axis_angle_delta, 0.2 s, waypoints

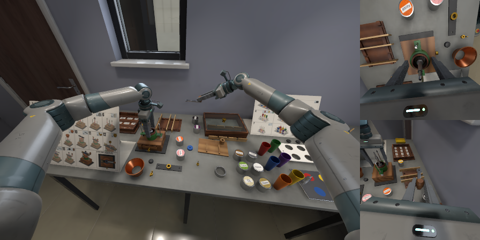R 854 -51 270, 32 75 -57, 92 -39 0, 27. L 672 246 126, -1 0 -100, -100 1 1, 79. Base. Camera 144 9 639, 78 8 -62, 10 -100 0

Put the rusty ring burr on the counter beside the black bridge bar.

right position: 0.0 -0.1 0.0; rotation: 0.96 -0.26 -0.10 0.1; gripper: 0.0
left position: 0.0 0.0 -0.3; rotation: -0.04 -0.68 -0.74 0.2; gripper: 3.9
base: 0.0 0.0 0.0
